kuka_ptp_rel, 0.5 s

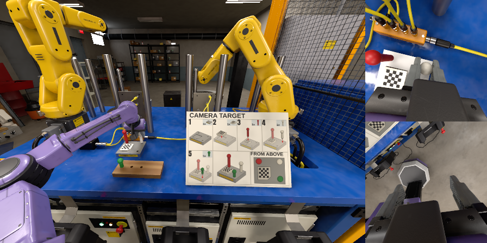R joints 170 30 35 77 22 -140 77, 430 -271 1196, 0 0 -100, 1 -100 0, 94. L joints 135 73 59 91 -68 -97 72, 568 503 982, 43 23 -87, 46 -89 0, 23. Torso joints 606. Base. Camera 134 39 1353, 82 38 -44, 42 -91 0

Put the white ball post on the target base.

R: PTP_REL {A1 -0.09, A2 -0.09, A3 0.02, A4 -0.10, A5 0.03, A6 -0.01, A7 -0.01}
L: PTP_REL {A1 -0.20, A2 -0.05, A3 -0.29, A4 -0.16, A5 -0.14, A6 0.46, A7 -0.24}
L: GRIP(0.4)
